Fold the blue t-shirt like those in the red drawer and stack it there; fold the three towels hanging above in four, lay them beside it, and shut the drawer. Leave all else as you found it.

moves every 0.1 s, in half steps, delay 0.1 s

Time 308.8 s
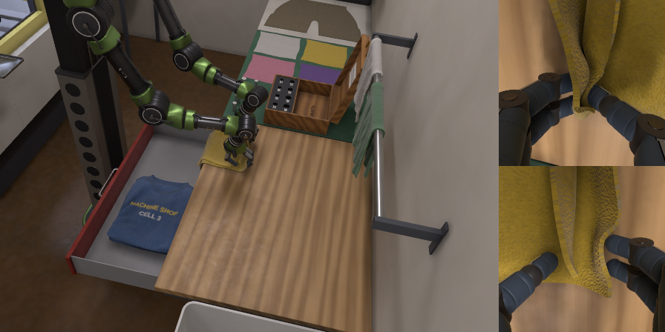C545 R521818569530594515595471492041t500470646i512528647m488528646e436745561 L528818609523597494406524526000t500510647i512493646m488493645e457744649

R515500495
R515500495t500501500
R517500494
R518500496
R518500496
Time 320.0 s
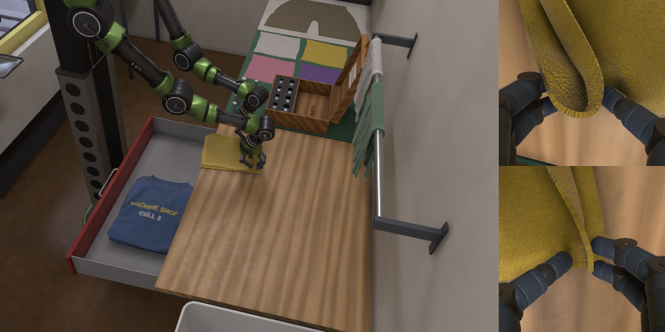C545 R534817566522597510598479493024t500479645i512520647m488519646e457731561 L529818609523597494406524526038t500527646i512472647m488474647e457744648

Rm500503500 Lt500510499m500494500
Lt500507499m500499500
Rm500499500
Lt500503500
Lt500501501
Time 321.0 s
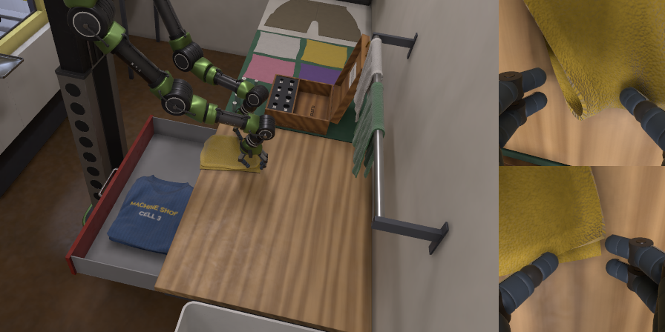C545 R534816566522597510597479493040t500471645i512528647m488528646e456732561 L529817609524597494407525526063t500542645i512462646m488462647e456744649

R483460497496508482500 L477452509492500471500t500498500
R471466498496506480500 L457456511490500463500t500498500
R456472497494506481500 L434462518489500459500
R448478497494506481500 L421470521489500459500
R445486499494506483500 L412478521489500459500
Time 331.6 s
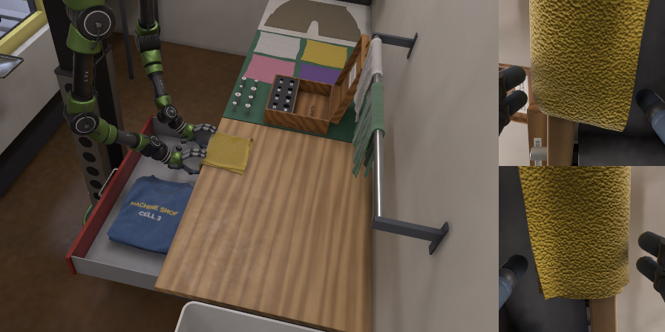C545 R479833579600504496504400500095t500443645i512555647m488555647e373752549 L487833620596503472497600501095t500557646i512445647m488445647e407753690

R500498500
hold
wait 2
R504498499t500505500i500495500m500495500 L502496500t500495500i500505500m500505500
R508494498 L506492499
R508488500t500505500m500495500 L508486498i500505500m500505500
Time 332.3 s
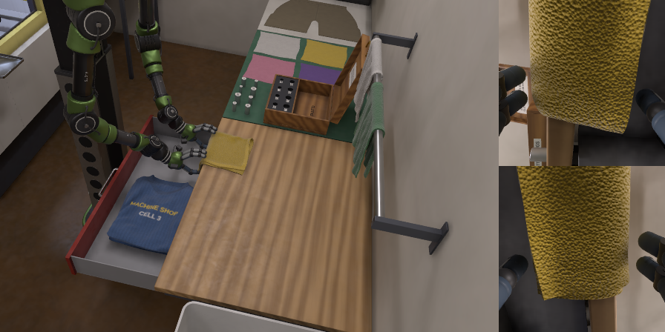C545 R479833579600504496504400500094t500444645i512555647m488555647e373752549 L487833620596504472497600501094t500556646i512445647m488445647e407753690

R506482501t500505500i500495500m500495500 L506482499t500495500i500505500m500505500
R502478500t500505500i500495500m500495500 L502478500t500495500i500505500m500505500
R498478500t500505500i500495500m500495500 L498476500t500495500i500505500m500505500
R496478501t500505500i500495500m500495500 L494478501t500495500i500505500m500505500
R494482501t500505500i500495500m500495500 L494482501t500495500i500505500m500505500
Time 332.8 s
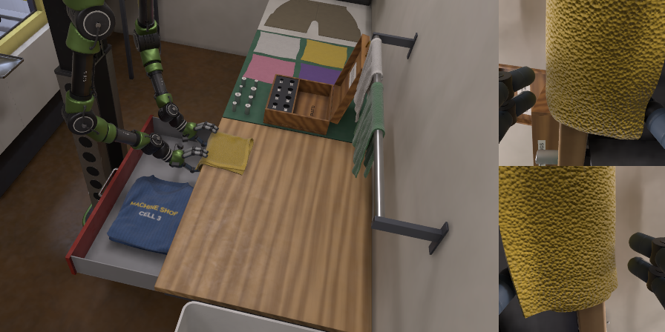C545 R480830579600504496504400500079t500451645i512548647m488548646e371751548 L489830620596504472497600501080t500549646i512453647m488452647e406752691

R492486502t500505500i500495500m500495500 L492488502t500495500i500505500m500505500
R488492502t500505500i500495500m500495500 L490492502t500495500i500505500m500505500
R486496503t500505500i500495500m500495500 L486496503t500495500i500505500m500505500
R484498503t500505500i500495500m500495500 L484496503t500495500i500505500m500505500
R482498504t500505500i500495500m500495500 L482498504t500495500i500505500m500505500
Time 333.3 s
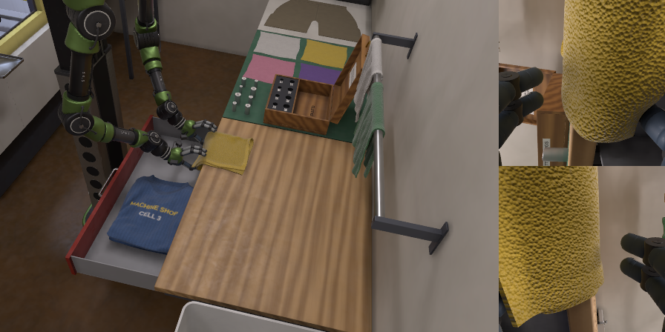C545 R479827580600504496504400500066t500458645i512541647m488541646e369751546 L487827620596504472496600501066t500542646i512459647m488459647e405751694

R480498504t500505500i500495500m500495500 L480498504t500495500i500505500m500505500
R480498504t500505500i500495500m500495500 L480500504t500495500i500505500m500505500
R482498504t500505500i500495500m500495500 L482498504t500495500i500505500m500505500
R482498504t500505500i500495500m500495500 L482498504t500495500i500505500m500505500
R484498503t500505500i500495500m500495500 L484498503t500495500i500505500m500505500
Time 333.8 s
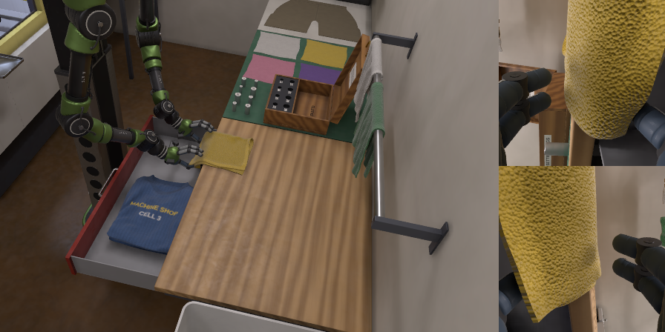C545 R475827581600504496504400500050t500466645i512534647m488534647e369750543 L483827621596504472497600501051t500534646i512467647m488466647e407751697

R484498503t500505500i500495500m500495500 L484498503t500495500i500505500m500505500
R486496503t500505500i500495500m500495500 L486496503t500495500i500505500m500505500
R486496503t500505500i500495500m500495500 L486496503t500495500i500505500m500505500
R486496503t500505500i500495500m500495500 L488496502t500494500i500505500m500505500
R488496502t500505500i500495500m500495500 L488496502t500494500i500505500m500505500
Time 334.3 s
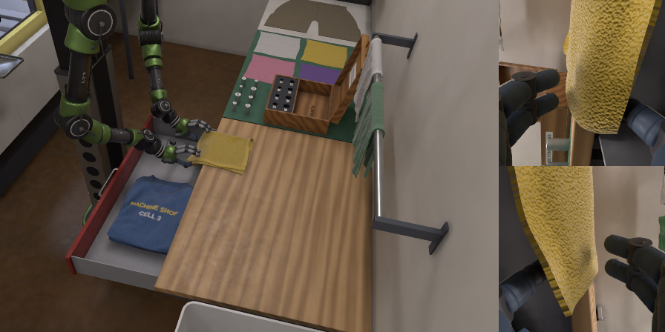C545 R472826581600504496504400500036t500473645i512527647m488527647e369749540 L480826621596504472497600501037t500527646i512474647m488473647e408750699

R490496502t500505500i500495500m500495500 L490496502t500494500i500505500m500505500
R492496502t500505500i500495500m500495500 L490496502t500494500i500505500m500505500
R492498502t500505500i500495500m500495500 Lt500494500i500505500m500505500
R494498501t500505500i500495500m500495500 L494498501t500494500i500505500m500505500
R494498501t500505500i500495500m500495500 L494498501t500494500i500505500m500505500
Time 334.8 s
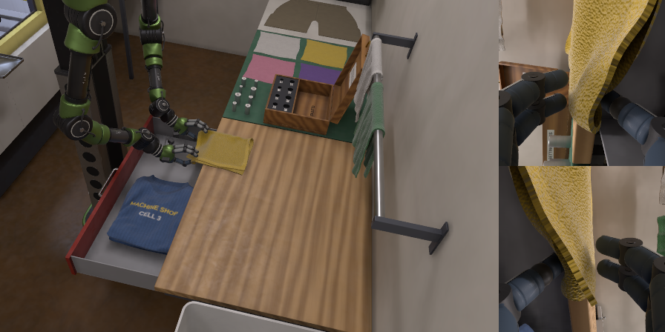C545 R470826582600504496504400500023t500480645i512520647m488520647e370749538 L478826622596504472497600501023t500519646i512480647m488480647e409750701

R494496501t500505500i500495500m500495500 L494496501t500494500i500505500m500505500
R494496501t500505500i500495500m500495500 L494496501t500494500i500505500m500505500
Rt500505500i500495500m500495500 Lt500494500i500505500m500505500
R496498501t500505500i500495500m500495500 L496498501t500494500i500505500m500506500
Rt500506500i500494500m500494500 Lt500494500i500505500m500506500
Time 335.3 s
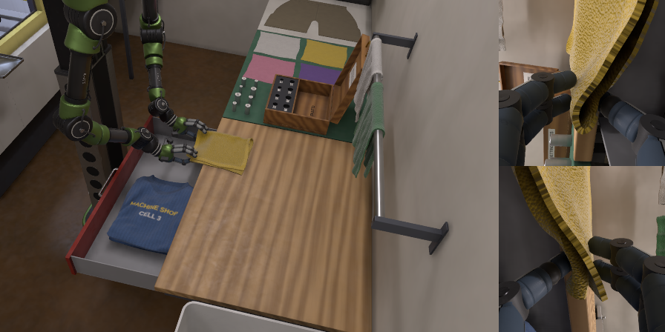C545 R469825582600504496504400500009t500487646i512513647m488513647e370749536 L477825622596504472497600501007t500511646i512488647m488486647e410750701

R498496500t500506499i500494499m500494499 L498496500t500493499i500506500m500506499
Rt500502499i500493499m500493499 Lt500492498i500506499m500507499
Ri500492499m500492499 L498498500t500497498i500507499m500508499
Rm500497499 Lt500497498i500508499m500503499
Ri500492499 Lt500486494i500510496m500509496
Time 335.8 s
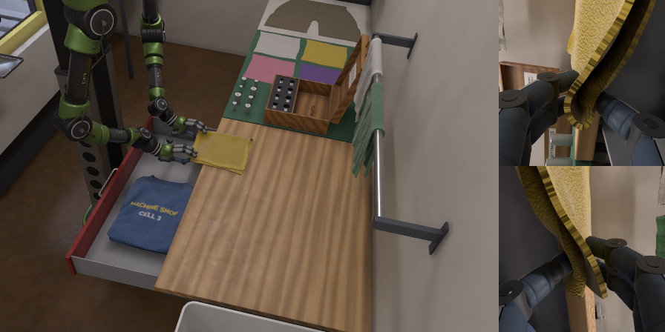C545 R468825582600504496504400500006t500487647i512510648m488511648e370748536 L477825622596503472497600501002t500508648i512490648m488490648e410750702

Rt500508497i500494497m500493497 Lt500475488i500516492m500515492
Rt500518492i500487494m500484494 Lt500469482i500521488m500521489
Rt500526486i500481489m500478490
Rt500528484i500479488m500477488
hold
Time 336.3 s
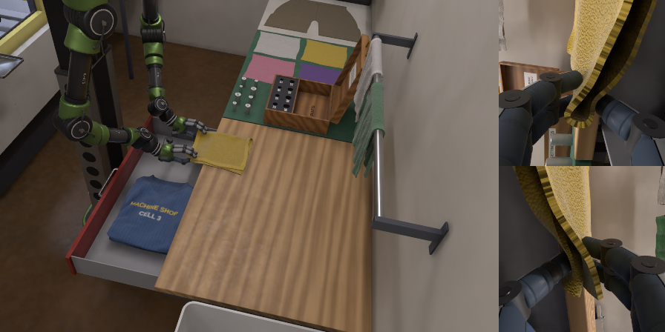C545 R468825582600504496504400500003t500487646i512506648m488509648e370748536 L477825622596503472497600501000t500507647i512492648m488492647e410750702

hold
R500490500499500504500m500478489 L502488500501500504500
R500476500500500508500 L502476500502500508500
R500460498501500514500 L502460500505500513500
R500448498502500518500 L502448500506498517500
R500438498501500522500 L500438498507498521500
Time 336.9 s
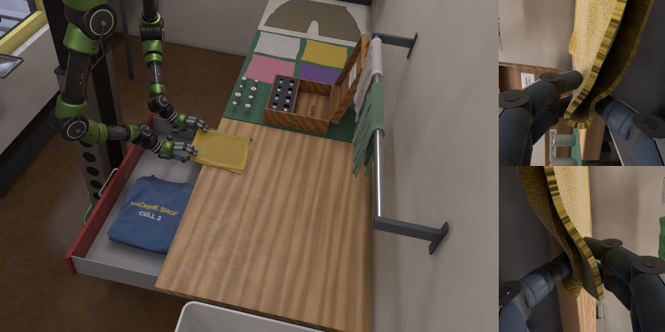C545 R468821582600509496509400500002t500488646i512506647m488508647e367747534 L477821622596509472492600503000t500507647i512492647m488492647e409748704

R498430498500500527500 L500430498507500525500
R496426499500500529500 L495426497508500527500
R492424500500500529500 L494424499508500529500
R490426500502500530500 L489424498508500529500
R488426501502500530500 L487426499508500529500
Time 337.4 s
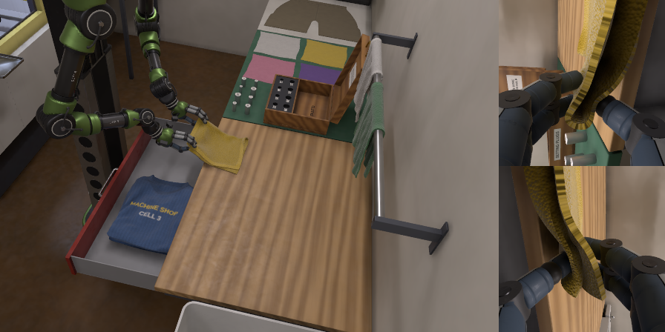C545 R468807581596528496528404499002t500488646i512506647m488508647e358743532 L476807622592528474473596508000t500507647i512492647m488492647e403745711

R484426501502500528500 L483426497508500527500
R480428502501498526500 L479428498505500525500
R474430501501500524500 L473430500505500523500
R468434503501500522500 L468434503507500521500
R458444505501500522500 L458444505507500521500
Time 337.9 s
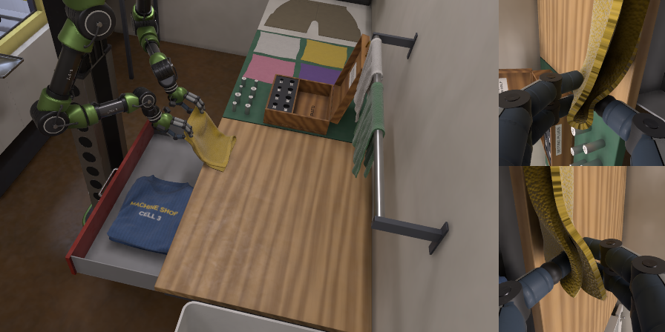C545 R463792581589546497546411498002t500487646i512505646m488508647e353741533 L472792622585546476455589513000t500507647i512493647m488492646e399744712

R450456506501500522500 L450456506507500521500
R441474510500500520500 L443474510506500519500
R435486514500500518500 L435486512506500517500
R432496515499500515500 L432494515505500513500
R432498515501500514500 L430498515503500514500
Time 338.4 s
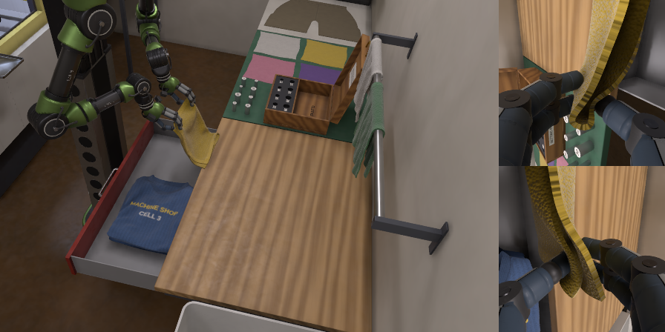C545 R453785583581558497558419498002t500487646i512505646m488508647e354739527 L462785623578558478444582516000t500507647i512493647m488492646e403743715

R432498515501500512500 L432500515502500512500
R430500515501500512500 L432502515502500512500
R430506515500500510500 L432506515502500510500
R432514515500500510500 L433512514502500510500
R435524514 L436522516
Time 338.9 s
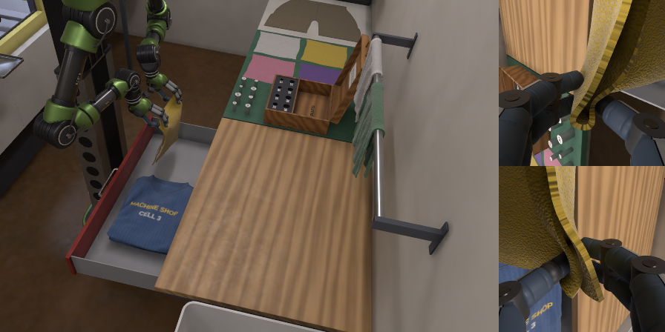C545 R439785586576565497565424498002t500487646i512505646m488507647e366736512 L447785626573565479438576518000t500507647i512493647m488492646e416741721

R439532511499500506500 L440532515503500505500
R445536510499500506500 L446536514503500505500
R451536508 L451536510
R459532509501500504500 L459532509501500504500
R469526507501500504500 L469526507501500504500
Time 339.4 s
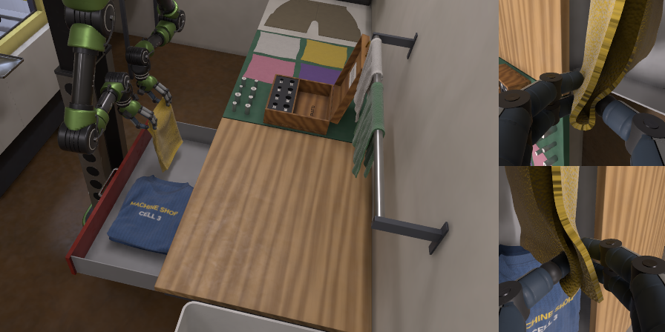C545 R426792589573568497568427498002t500487646i512505646m488507647e386736505 L434792629571568480435573519000t500507647i512493647m488492646e432740719

R480516504 L480516504
hold
hold
hold
R498500500 L498500500
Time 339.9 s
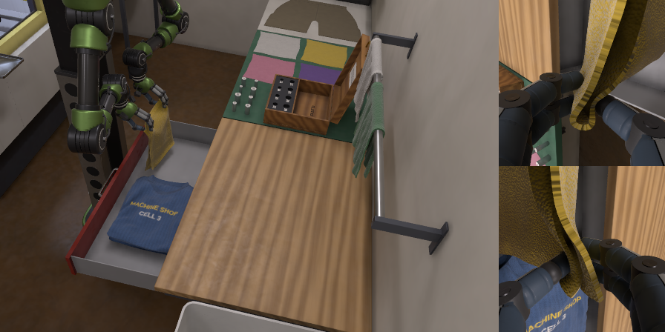C545 R422795589572569497569428498002t500487646i512505646m488507647e393736505 L431795630570569480434572519000t500507647i512493647m488492646e436740717

hold
hold
hold
hold
hold
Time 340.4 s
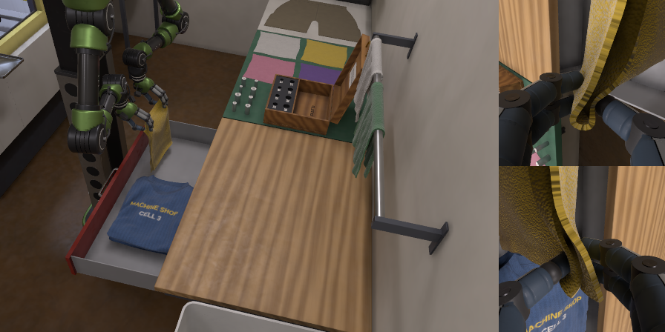C545 R422795589572569497569428498002t500487646i512505646m488507647e393736505 L431795630570569480434572519000t500507647i512493647m488492646e436740717

hold
hold
hold
hold
hold
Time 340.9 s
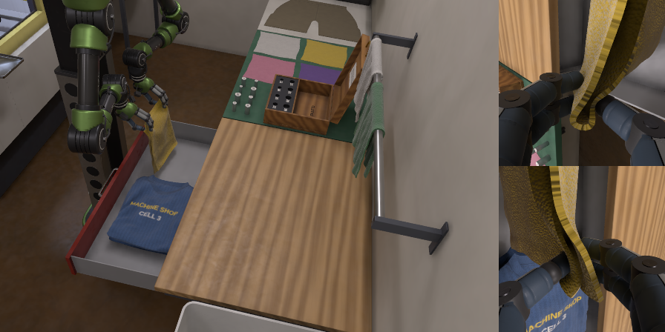C545 R422795589572569497569428498002t500487646i512505646m488507647e393736505 L431795630570569480434572519000t500507647i512493647m488492646e436740717

hold
hold
hold
hold
hold
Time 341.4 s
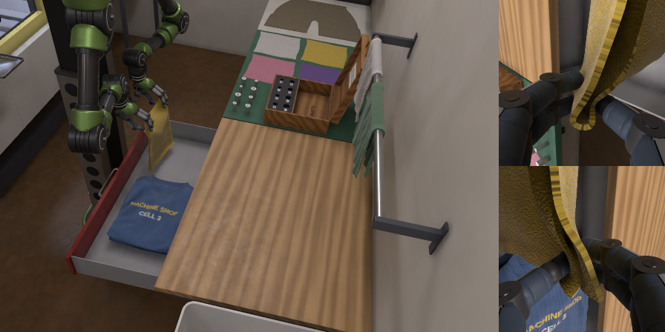C545 R422795589572569497569428498002t500487646i512505646m488507647e393736505 L431795630570569480434572519000t500507647i512493647m488492646e436740717

hold
hold
hold
hold
hold
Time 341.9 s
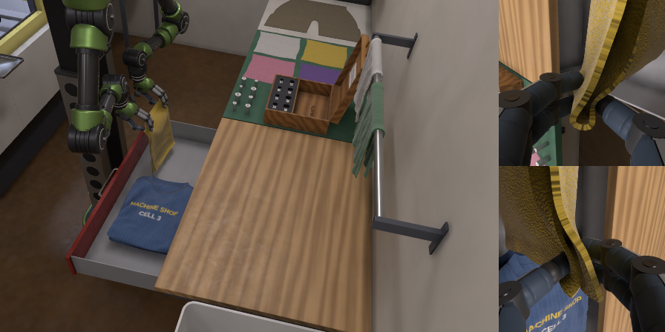C545 R422795589572569497569428498002t500487646i512505646m488507647e393736505 L431795630570569480434572519000t500507647i512493647m488492646e436740717

hold
hold
hold
hold
hold
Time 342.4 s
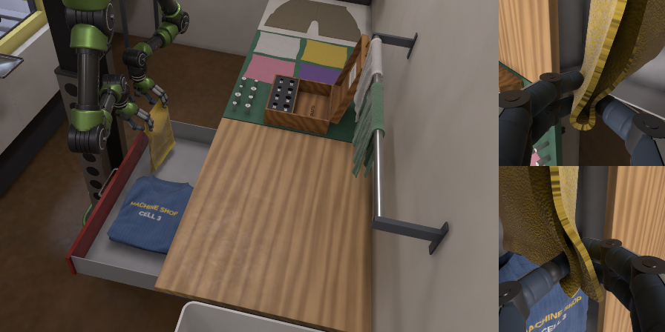C545 R422795589572569497569428498002t500487646i512505646m488507647e393736505 L431795630570569480434572519000t500507647i512493647m488492646e436740717

hold
hold
hold
hold
hold
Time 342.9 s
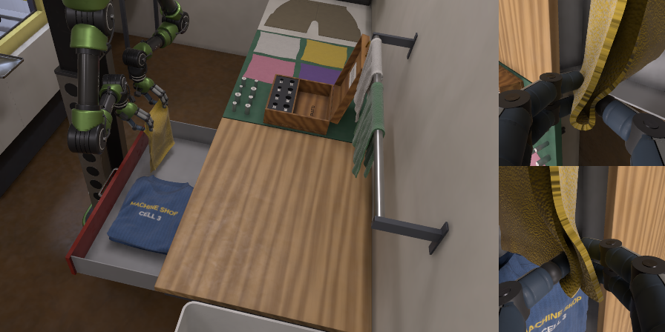C545 R422795589572569497569428498002t500487646i512505646m488507647e393736505 L431795630570569480434572519000t500507647i512493647m488492646e436740717

hold
hold
hold
hold
hold
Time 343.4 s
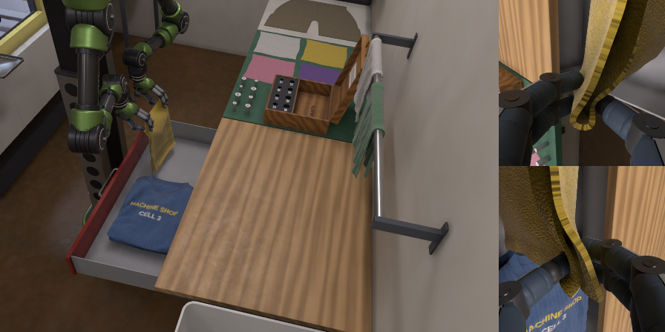C545 R422795589572569497569428498002t500487646i512505646m488507647e393736505 L431795630570569480434572519000t500507647i512493647m488492646e436740717

R502506500 L502506500
R506512501500500502500 L506514499
R514520499 L514522497498500502500
R522524497 L520524496
R529524494500498502500 L530524496
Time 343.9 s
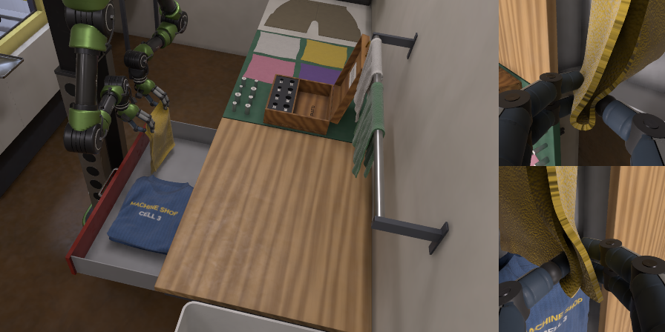C545 R424797589572570497570428497002t500487646i512505646m488507647e390736505 L433798629569569480433572519000t500507647i512493647m488492646e434740718

R537522492501498504500 L538522494500500502500
R541520491 L542520493501500504500
R543518491 L543520491
R545518490500500502500 L545518490
R547516490 L547516490500500502500
